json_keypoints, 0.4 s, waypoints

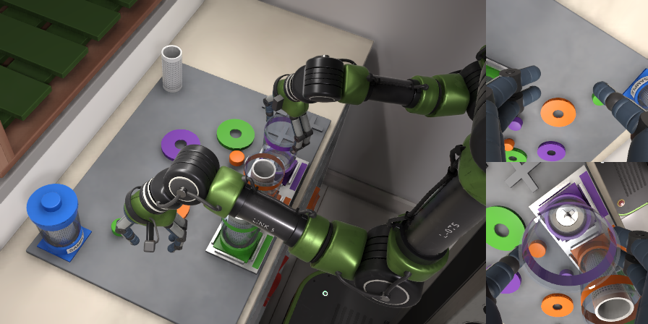R 402 -116 959, 0 0 -100, -88 47 0, 80, tips 0 -47 145, 12 50 146, -12 50 146. L 520 269 979, 0 0 -100, 92 39 0, 54, tips 0 36 145, 12 -35 147, -12 -35 147. Base. Camera 233 692 1918, 18 -57 -80, -91 -41 9
{"right": {"points": [402.4, -116.1, 1079.4, 445.9, -139.5, 959.2, 358.1, -92.3, 959.6], "thumb": [0.0, -46.7, 144.7], "index": [11.5, 50.2, 146.3], "middle": [-11.5, 50.1, 146.4]}, "left": {"points": [519.9, 269.1, 1099.3, 553.3, 283.6, 979.2, 485.7, 254.5, 979.4], "thumb": [0.0, 36.0, 145.2], "index": [11.5, -34.7, 146.7], "middle": [-11.5, -34.6, 146.7]}, "base": [0.0, 0.0, 0.000]}

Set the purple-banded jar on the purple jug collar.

{"right": {"points": [400.9, -115.4, 1076.8, 419.8, -154.0, 957.0, 383.1, -77.7, 956.5], "thumb": [0.0, -17.6, 140.0], "index": [11.5, 25.0, 144.4], "middle": [-11.5, 26.0, 144.5]}, "left": {"points": [520.3, 269.7, 1099.1, 553.8, 284.0, 979.0, 486.1, 254.9, 979.2], "thumb": [0.0, 36.2, 145.1], "index": [11.5, -34.6, 146.8], "middle": [-11.5, -34.9, 146.5]}}
